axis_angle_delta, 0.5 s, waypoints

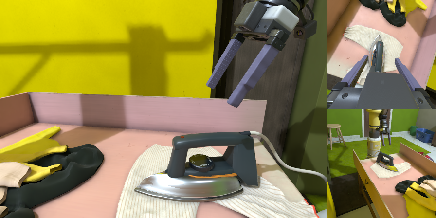R 317 -11 631, 46 1 -89, 33 -93 16, 80. Camera 365 321 690, 18 -94 -29, -98 -18 -1

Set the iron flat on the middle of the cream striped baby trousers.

position: -0.1 0.1 0.5
